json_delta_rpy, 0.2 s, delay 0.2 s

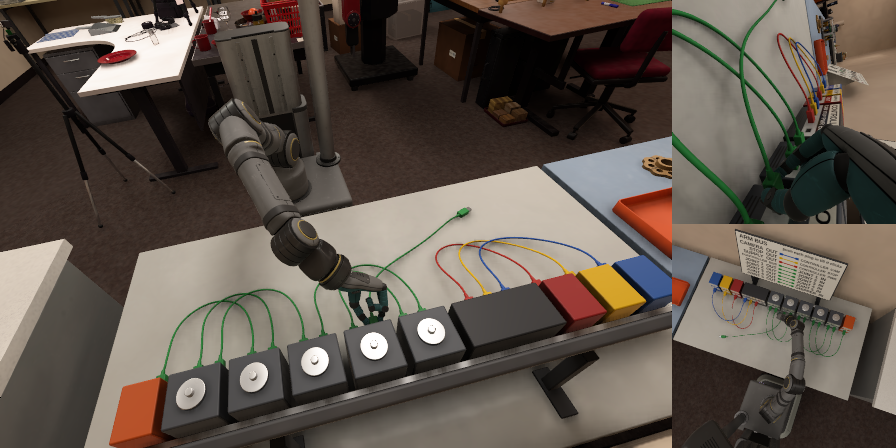R 618 116 54, 51 1 -86, 0 100 1, 6, tips 14 26 104, 13 51 106, 6 37 56. Base. Camera 882 35 611, -68 9 -72, 22 97 -9

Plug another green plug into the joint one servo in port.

{"arm": {"grip": 0.00, "thumb": {"thumb_x": 2.0, "thumb_y": 16.2, "thumb_z": -7.9}, "index": {"index_x": 3.8, "index_y": -17.0, "index_z": -9.5}}}
